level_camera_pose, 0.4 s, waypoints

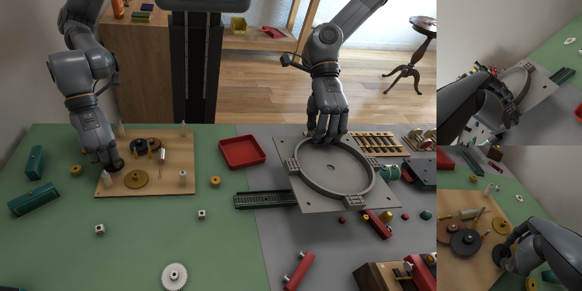R -227 479 401, 0 100 0, 51 0 -86, 9, tips 16 30 123, 25 65 125, 6 45 64, -14 43 57. L 270 386 435, 3 97 -25, -10 25 96, 20, tips 16 -26 123, 25 -62 125, 6 -62 125, -14 -67 121. Base. Camera 510, 6 71 70, 100 -9 0
R443620350500600500551500414009t500500500i500500500m500500500r500500500 L568597359503597475490525596020t500500500i500500500m500500500r500500500 B500500500

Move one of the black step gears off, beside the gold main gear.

R443619350500600500551500414010t501498500i500501500m500499509r500498509 L567596359503597474490526596005t504461484i498523490m500513494r501507498
